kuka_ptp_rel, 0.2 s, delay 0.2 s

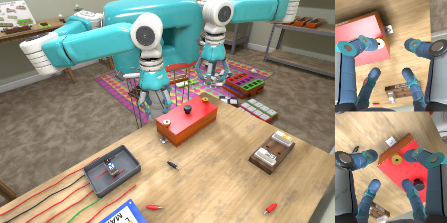R joints 86 39 -61 91 -89 100 131, 479 -113 157, -1 1 -100, -47 88 1, 51, tips 0 -33 123, 32 0 123, 0 32 123, -32 0 123. L joints 89 47 -66 114 -82 94 -133, 386 117 157, 0 0 -100, -78 63 0, 51, tips 0 32 123, 32 0 123, 0 -32 123, -32 0 123. Torso joints 377. Base. Camera 914 -197 481, -76 20 -62, 30 95 -6

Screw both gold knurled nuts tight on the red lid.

R: PTP_REL {A1 0.43, A2 0.70, A3 0.57, A4 -0.33, A5 0.51, A6 0.73, A7 -4.05}
R: GRIP(59.6)
L: PTP_REL {A1 0.58, A2 1.01, A3 0.40, A4 0.36, A5 1.31, A6 0.68, A7 2.60}
L: GRIP(59.3)
L: SET_middle({middle_x 0.0, middle_y -1.0, middle_z -0.5})
